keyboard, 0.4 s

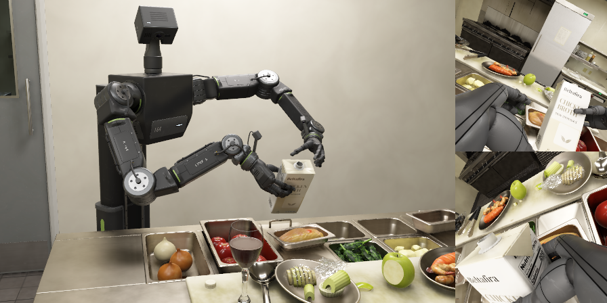R 190 393 1378, 87 30 39, 17 56 -81, 55, tips 11 8 106, 18 77 107, 3 75 105, -11 76 102, -23 77 91. L 271 363 1574, -69 37 -62, -67 0 74, 81, tips 12 11 103, 17 -89 104, 3 -90 105, -11 -90 102, -24 -88 86. Camera 572, 0 22 98, 100 -2 0

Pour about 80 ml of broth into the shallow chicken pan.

R> d4 f18 s3 i15 e1 j3 x15 ring 0 -2 0
